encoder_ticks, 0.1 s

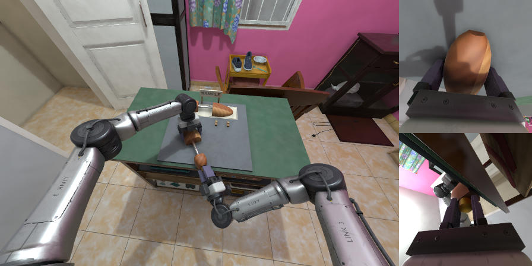R joints 70 22 -125 122 -43 -88 -128, 420 9 34, 89 46 0, -23 44 -87, 25. L joints 80 20 -93 66 98 -85 -107, 603 98 31, -21 -11 -97, 46 -89 0, 83. Torso joints 309. Camera 231 9 596, 56 7 -83, 12 -99 0
2841,2293,623,3436,1564,1051,594,25,2961,2271,992,2798,3158,1083,827,83,309

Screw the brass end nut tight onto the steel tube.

2839,2293,623,3437,1561,1050,594,0,2958,2272,991,2801,3156,1088,830,43,309
